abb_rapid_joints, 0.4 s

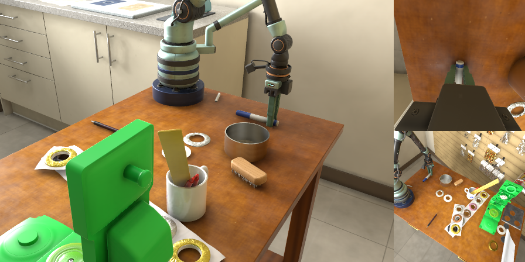R joints -43 30 123 26 -2, 253 237 12, 0 0 -100, 71 -70 0, 16. Camera 1170 -200 520, -85 20 -48, 21 98 2
MoveAbsJ [-43.2,30.4,123.4,25.9,-2.3], vmax, fine, tool0;
g_MoveTo 16.4;

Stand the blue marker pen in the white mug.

MoveAbsJ [-40.6,20.9,126.4,29.8,-2.4], vmax, fine, tool0;
g_MoveTo 0.5;
